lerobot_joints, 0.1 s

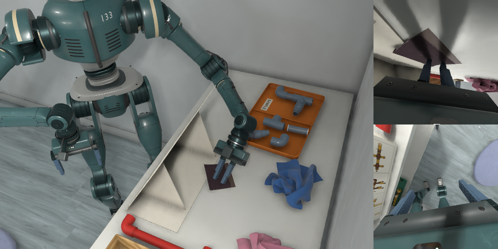R joints 71 41 -87 113 -107 87 -108, 393 -136 911, 0 0 -100, 0 -100 0, 110. L joints 14 39 -14 75 84 -61 112, 508 302 797, 41 -60 -69, 82 57 -1, 22. Torso joints 445. Base. Camera 1223 35 1726, -73 17 -66, 29 96 -7
{"right_j1.pos": 71.0, "right_j2.pos": 40.6, "right_j3.pos": -87.0, "right_j4.pos": 112.9, "right_j5.pos": -106.9, "right_j6.pos": 87.0, "right_j7.pos": -107.5, "right_grip.pos": 100, "left_j1.pos": 13.7, "left_j2.pos": 38.9, "left_j3.pos": -13.8, "left_j4.pos": 75.3, "left_j5.pos": 83.5, "left_j6.pos": -60.6, "left_j7.pos": 111.8, "left_grip.pos": 20, "t1.pos": 445.2, "forward.pos": 0.0, "left.pos": 0.0, "turn_left.pos": 0.0}

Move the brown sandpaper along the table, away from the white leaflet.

{"right_j1.pos": 71.0, "right_j2.pos": 40.5, "right_j3.pos": -87.0, "right_j4.pos": 112.9, "right_j5.pos": -106.8, "right_j6.pos": 87.1, "right_j7.pos": -107.5, "right_grip.pos": 100, "left_j1.pos": 12.2, "left_j2.pos": 40.0, "left_j3.pos": -13.1, "left_j4.pos": 76.5, "left_j5.pos": 82.2, "left_j6.pos": -59.4, "left_j7.pos": 114.8, "left_grip.pos": 20, "t1.pos": 445.0, "forward.pos": 0.0, "left.pos": 0.0, "turn_left.pos": 0.0}
